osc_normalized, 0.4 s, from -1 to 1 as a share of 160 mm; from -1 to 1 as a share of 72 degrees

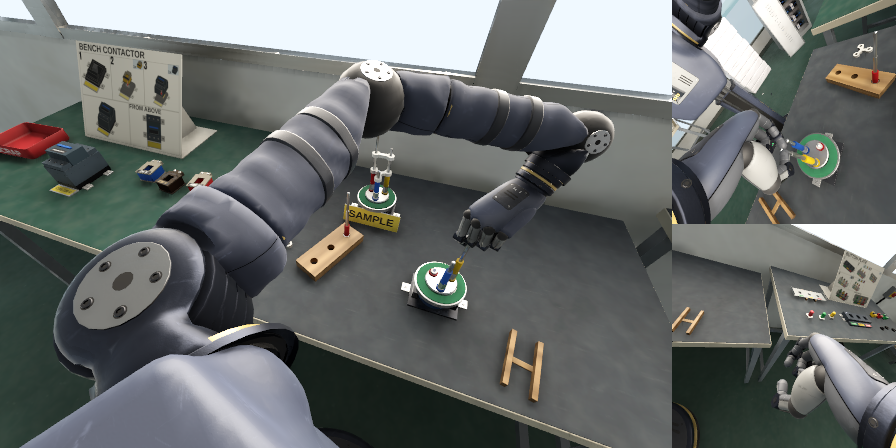R 360 -399 242, 0 26 -97, 100 0 0, 11, tips 17 28 106, 18 66 108, 6 43 74, -10 40 66, -21 39 59. L 510 155 196, 0 0 -100, 97 -23 0, 0, tips 18 -37 106, 19 -53 108, 7 -45 63, -10 -43 56, -22 -42 51. Base. Head 50 47. Camera 102 62 606, 44 52 -73, 76 -65 0

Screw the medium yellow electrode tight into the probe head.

[0.000, 0.000, 0.000, 0.000, 0.000, 0.000, 0.77, 0.000, 0.000, 0.000, 0.000, 0.000, 0.000, 0.000, 0.000, 0.000, 0.000, 0.000, 0.000, 0.000, 0.000, 0.000, 0.008, 0.000, 0.001, 0.001, -0.006, 0.176, 0.99, -0.003, 0.087, 0.038, -0.020, -0.088, 0.056, 0.000, 0.000, 0.000, 0.000, 0.000, 0.000, 0.000, 0.000, 0.000, 0.000, 0.000, 0.000, 0.000, 0.000]
